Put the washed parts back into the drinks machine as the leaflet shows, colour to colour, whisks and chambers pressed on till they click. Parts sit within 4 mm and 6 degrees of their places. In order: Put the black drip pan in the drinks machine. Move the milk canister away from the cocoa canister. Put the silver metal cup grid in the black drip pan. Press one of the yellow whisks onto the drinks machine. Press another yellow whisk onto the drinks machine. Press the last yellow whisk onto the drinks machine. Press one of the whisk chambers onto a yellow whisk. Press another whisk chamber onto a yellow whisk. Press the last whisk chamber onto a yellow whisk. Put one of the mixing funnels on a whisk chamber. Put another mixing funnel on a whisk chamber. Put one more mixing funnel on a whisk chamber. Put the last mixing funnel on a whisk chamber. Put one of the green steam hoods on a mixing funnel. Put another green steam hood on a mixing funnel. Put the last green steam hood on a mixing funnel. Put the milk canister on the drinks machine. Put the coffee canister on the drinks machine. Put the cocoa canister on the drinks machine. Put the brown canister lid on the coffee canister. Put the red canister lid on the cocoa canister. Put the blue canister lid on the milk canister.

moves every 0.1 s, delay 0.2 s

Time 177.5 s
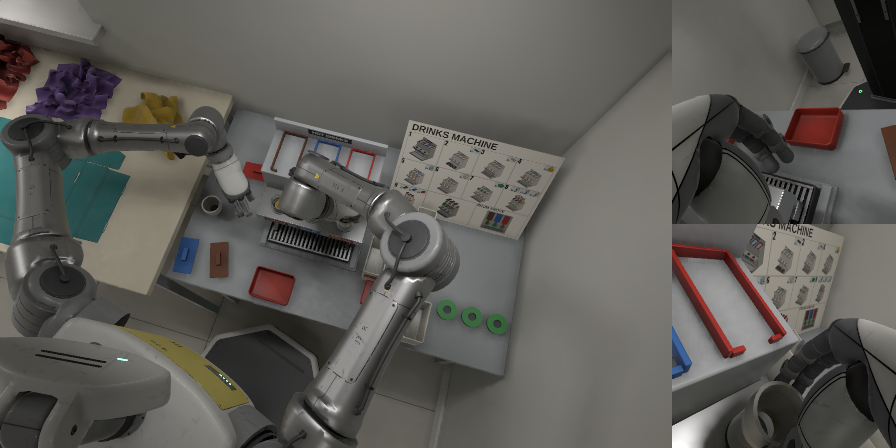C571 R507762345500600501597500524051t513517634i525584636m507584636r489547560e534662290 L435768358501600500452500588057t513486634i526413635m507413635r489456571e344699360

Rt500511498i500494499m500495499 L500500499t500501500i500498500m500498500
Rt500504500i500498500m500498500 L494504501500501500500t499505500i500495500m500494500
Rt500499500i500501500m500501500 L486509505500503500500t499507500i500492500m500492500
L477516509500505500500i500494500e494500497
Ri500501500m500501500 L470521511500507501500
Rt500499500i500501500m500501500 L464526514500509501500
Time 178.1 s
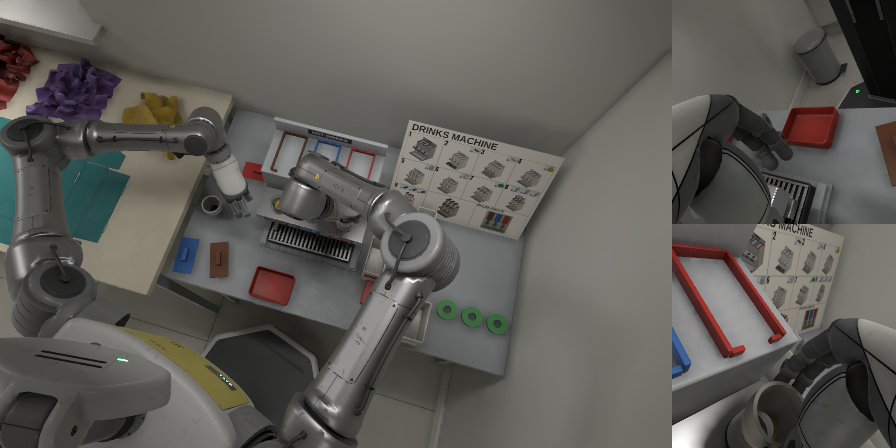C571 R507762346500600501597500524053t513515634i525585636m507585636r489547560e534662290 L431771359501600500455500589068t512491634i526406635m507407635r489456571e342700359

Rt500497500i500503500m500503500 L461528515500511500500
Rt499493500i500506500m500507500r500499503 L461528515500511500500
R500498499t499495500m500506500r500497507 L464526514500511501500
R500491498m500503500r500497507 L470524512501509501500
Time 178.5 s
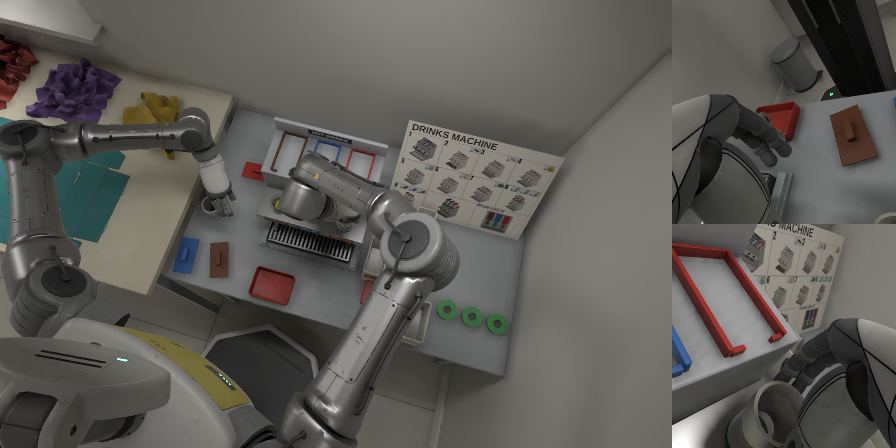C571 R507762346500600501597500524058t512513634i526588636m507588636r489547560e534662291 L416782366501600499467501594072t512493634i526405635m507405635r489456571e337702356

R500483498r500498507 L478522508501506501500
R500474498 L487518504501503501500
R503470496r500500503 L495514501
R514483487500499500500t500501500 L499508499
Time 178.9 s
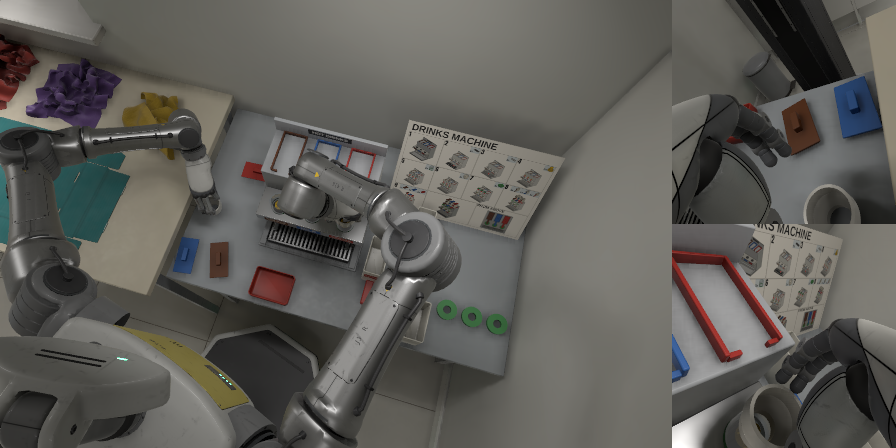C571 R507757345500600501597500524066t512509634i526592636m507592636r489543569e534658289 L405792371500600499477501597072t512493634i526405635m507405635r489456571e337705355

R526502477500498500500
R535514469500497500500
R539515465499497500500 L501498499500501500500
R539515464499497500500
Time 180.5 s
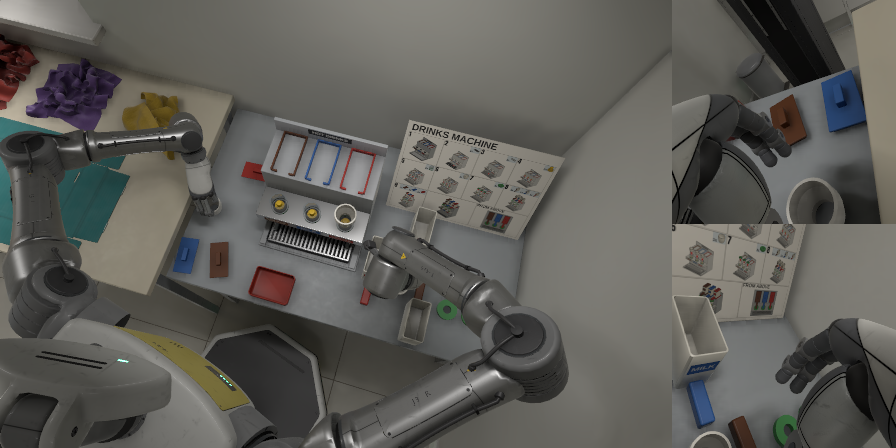C571 R551768307500600500593500536066t512510634i526592636m507592636r489544571e566656252 L404795371500600500479500598072t512493634i526405635m507405635r489456571e338707355

hold
L500506500
L500514501
L500521501
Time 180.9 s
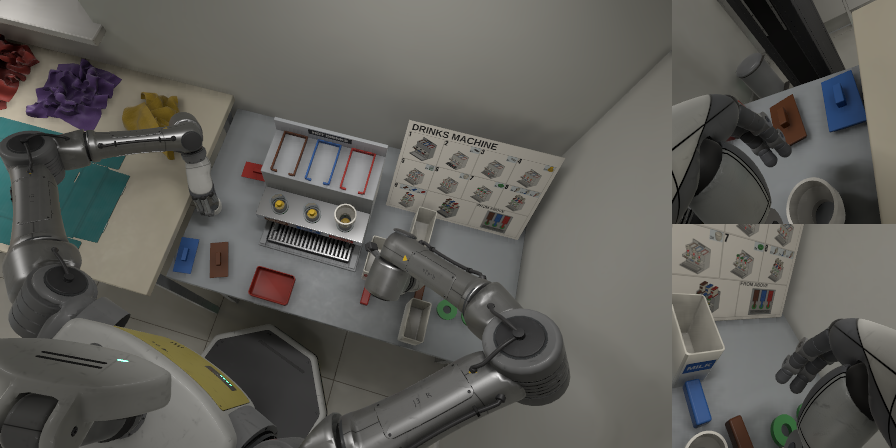C571 R551768307500600500593500536066t512510634i526592636m507592636r489544571e566656252 L404795371500600500479500598072t512493634i526405635m507405635r489456571e338707355

L500523501e511513501
L500521499
L500515499
L500508498
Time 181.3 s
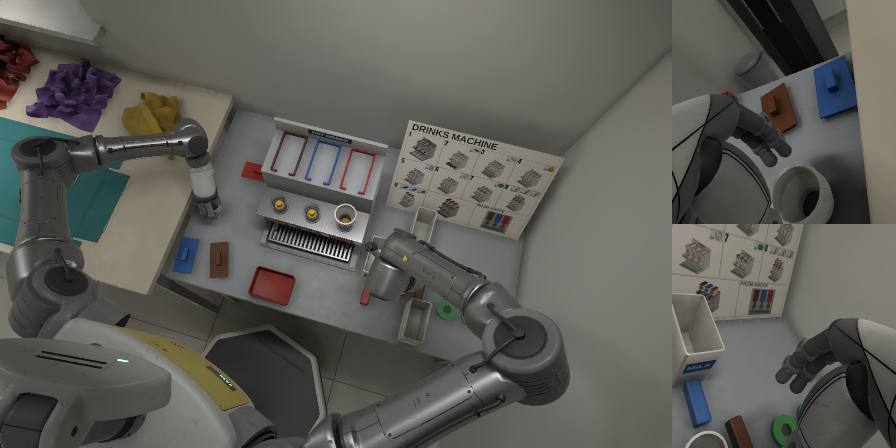C571 R551768307500600500593500536066t512510634i526592636m507592636r489544571e566656252 L404804372500600499479501598072t512493634i526405635m507405635r489456571e340711355

hold
hold
hold
Lt501495500i500504500m500504500
Lt501493500i500505500m500505500
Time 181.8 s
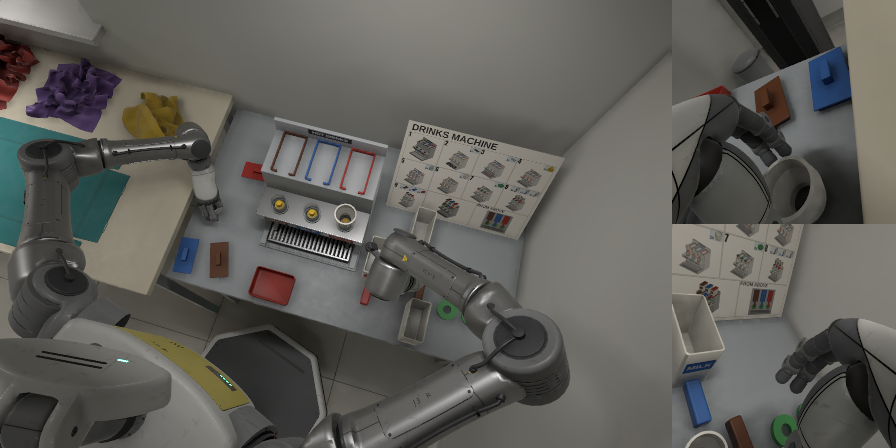C571 R551768307500600500593500536066t512510634i526592636m507592636r489544571e566656252 L404808372500600500479500598072t512493634i526405635m507405635r489456571e342714354

L500499499i500505500m500505500
Lt501495500i500505500m500505500
Lt501496500i500505500m500505500
Lt501496500i500505500m500505500
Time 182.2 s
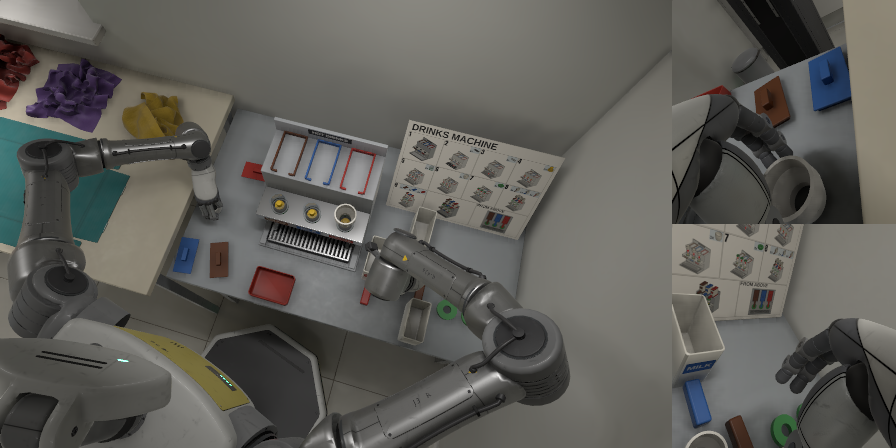C571 R551768307500600500593500536066t512510634i526592636m507592636r489544571e566656252 L404808372500600500479500598059t513486634i526411635m507411635r489456571e342714354

Lt501496500i500505500m500505500
Lt500501500i499500500m500500501
Lt500495500i499502500m500501500r500500499
Lt501488499i499504500m500504499r500500497
Lt501484498i500507499m500506498
Lt501486498m500507498r500500497
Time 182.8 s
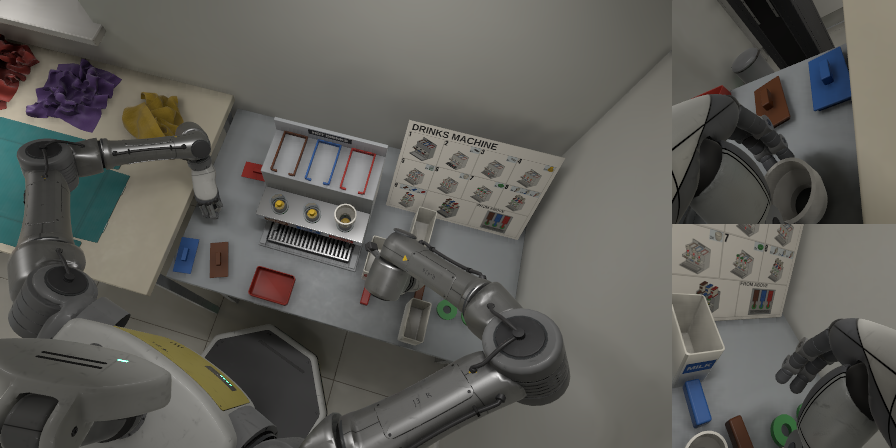C571 R551768307500600500593500536066t512510634i526592636m507592636r489544571e566656252 L404808372500600500479500598053t513484634i525415636m507414636r489456571e342714354

L500494499t501486498i500509499m500508498r500500497
L501486499501499500500t501486498i499508499r500500497
L503475499501498500500t501486498r500499497
L506465497500495500500t501485498r500499497
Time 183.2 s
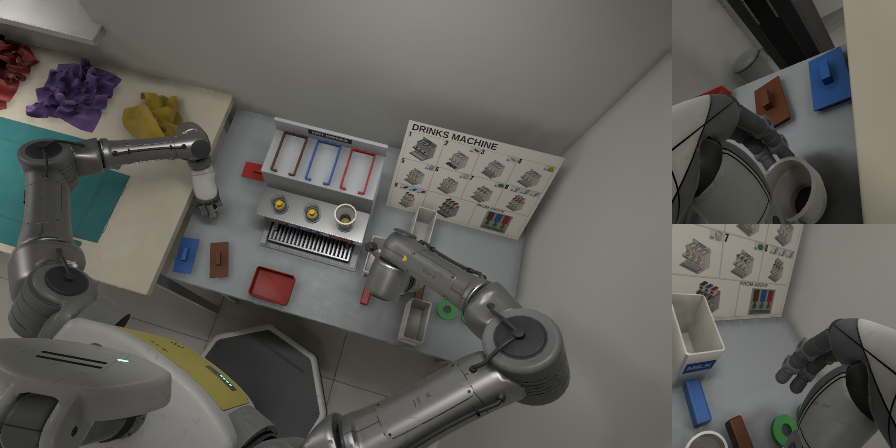C571 R551768307500600500593500536066t512510634i526592636m507592636r489544571e566656252 L404807372500600500479500598051t513483634i526415635m507415635r489456566e341712354

L511457497500492500500t501485498r500499497
L515452495500489500500t501485498r500499497
L519449495499488500500t501485498e494474504
L521449494499486500500t501485498r500499498
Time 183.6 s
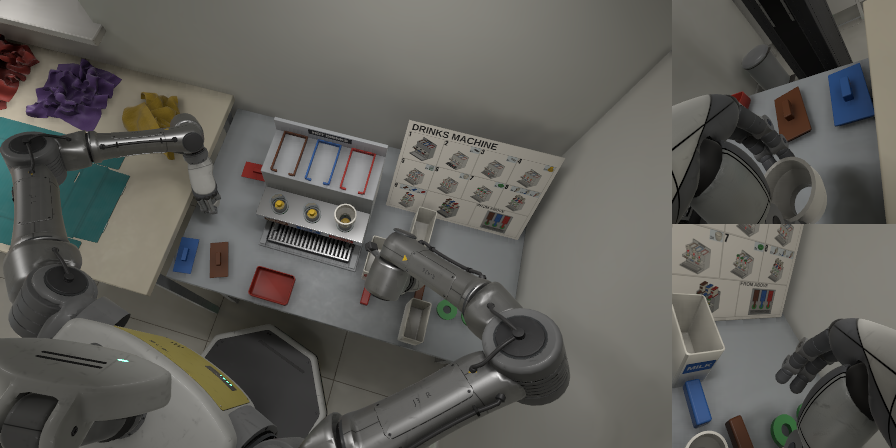C571 R551768307500600500593500536066t512510634i526592636m507592636r489544571e566656252 L407794371500600501472499596051t513483634i526415635m507415635r489455563e337706355

L524450494500485500500t501485498r500499499
L526452493500485500500t500485498
L530455492499484499500t500485498
L535458491499484499500t500485498
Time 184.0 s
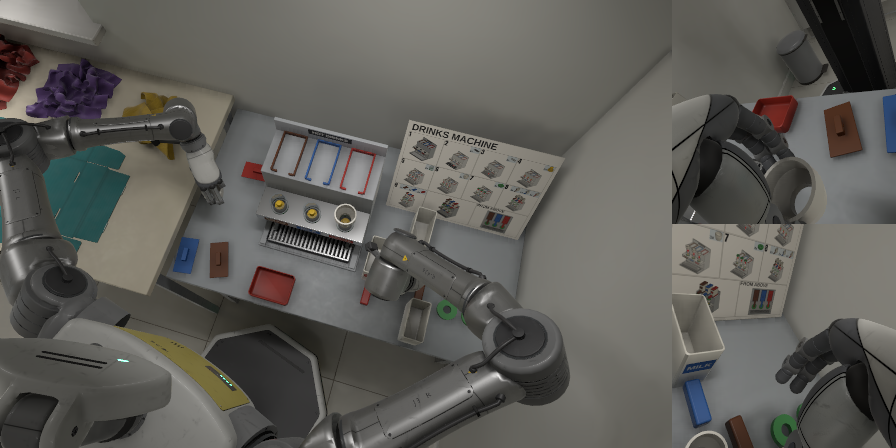C571 R551768307500600500593500536066t512510634i526592636m507592636r489544571e566656252 L417771369499600501452499588051t513483634i526415635m507415635r489454560e334693356

L540464490500484499500t500485498
L545471489500484500500t500485498e518495511
L548479488500485500500t500485498
L551486487500485499500t500485498
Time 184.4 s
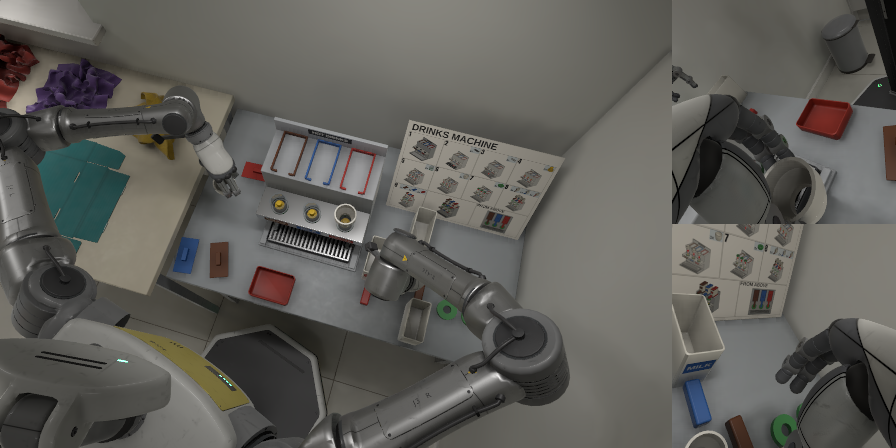C571 R551768307500600500593500536066t512510634i526592636m507592636r489544571e566656252 L431756366499600501433499574051t513483634i526415635m507415635r489454560e338689359

L551491487500487499500t500485498
L548495488500489499500t500485498
L539500490500491499500t500485498
L526507493501493499500t500485498
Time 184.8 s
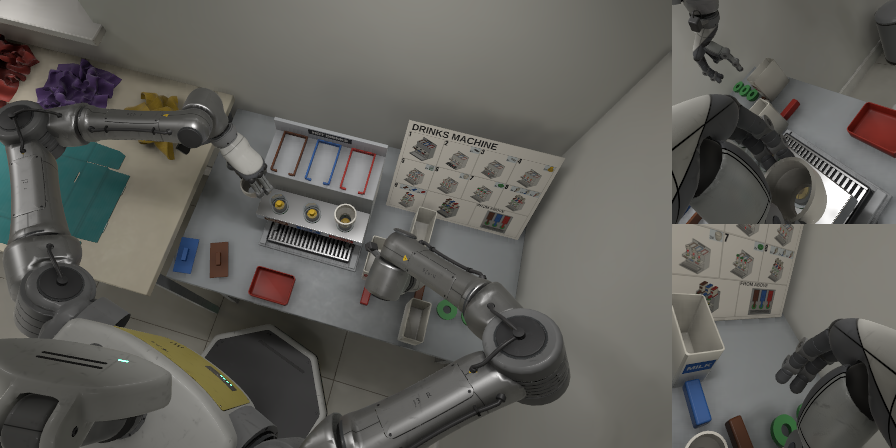C571 R551768307500600500593500536066t512510634i526592636m507592636r489544571e566656252 L449750362499600500421499561051t513483634i526415635m507415635r489454560e347691363

L513512496501495499500t500485498
L504515497t500485498
L500512498t500485498
L499506499t500485498
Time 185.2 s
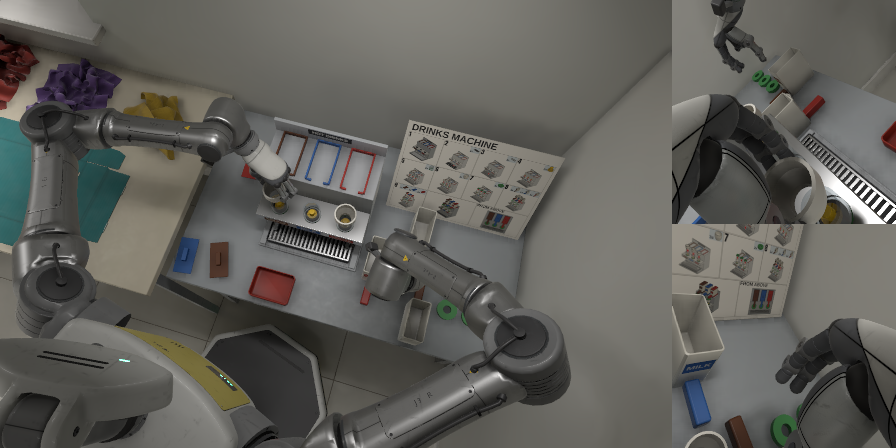C571 R551768307500600500593500536066t512510634i526592636m507592636r489544571e566656252 L462753359499600500415500552051t513483634i526415635m507415635r489454560e355697365

Lt500485498
Lt500485498
Lt500485498
L500502499t500485498
